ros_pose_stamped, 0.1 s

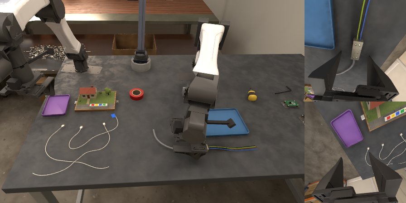R 399 -296 927, -2 2 -100, 7 100 2, 75. L 502 248 821, 0 -11 -99, 99 12 -2, 75. Camera 919 124 1395, -74 -5 -67, -9 100 3
right_pose: {position: {x: 0.3989, y: -0.2961, z: 0.9273}, orientation: {x: -0.037, y: -0.999, z: -0.012, w: 0.009}}
right_gripper: {position: 0.0750}
left_pose: {position: {x: 0.5015, y: 0.2482, z: 0.8207}, orientation: {x: 0.662, y: 0.747, z: -0.043, w: 0.037}}
left_gripper: {position: 0.0750}

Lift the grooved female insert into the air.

right_pose: {position: {x: 0.3989, y: -0.2960, z: 0.9273}, orientation: {x: -0.037, y: -0.999, z: -0.012, w: 0.009}}
left_pose: {position: {x: 0.5038, y: 0.2478, z: 0.8135}, orientation: {x: 0.664, y: 0.746, z: -0.041, w: 0.039}}
